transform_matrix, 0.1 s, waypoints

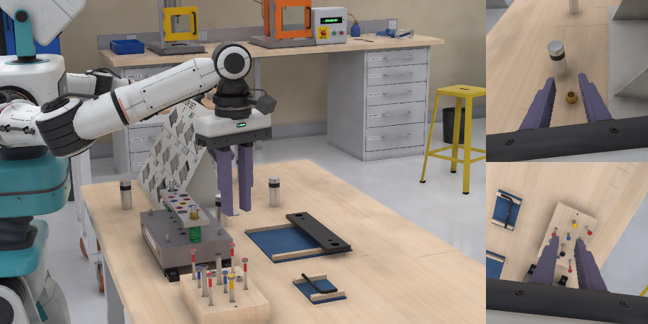R 480 -530 219, 0 0 -100, -91 -42 0, 27. L 569 392 64, 34 -74 -57, -91 -42 1, 39. Base. Camera 320 -1742 636, 14 95 -27, 99 -15 -3
right matrix: 0.420 -0.908 0.002 0.480 -0.908 -0.420 0.002 -0.530 -0.001 -0.003 -1.000 0.219; gripper: 0.027
left matrix: 0.247 -0.906 0.344 0.569 -0.518 -0.424 -0.743 0.392 0.819 0.005 -0.574 0.064; gripper: 0.039
base: 0.000 0.000 0.000

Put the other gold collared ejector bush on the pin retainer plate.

right matrix: 0.420 -0.908 0.002 0.480 -0.908 -0.420 0.002 -0.530 -0.001 -0.002 -1.000 0.219
left matrix: 0.248 -0.906 0.343 0.567 -0.518 -0.423 -0.743 0.388 0.818 0.007 -0.575 0.037
